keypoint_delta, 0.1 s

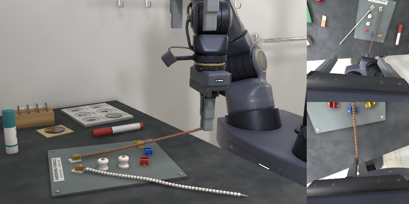R 115 233 740, 0 100 0, -22 0 98, 5. L 67 15 639, 0 100 0, -38 0 93, 110. Camera 294, 0 24 97, 100 0 0

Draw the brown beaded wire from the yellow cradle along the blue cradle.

R502507497501499504504499494 L500500500500500501500500501
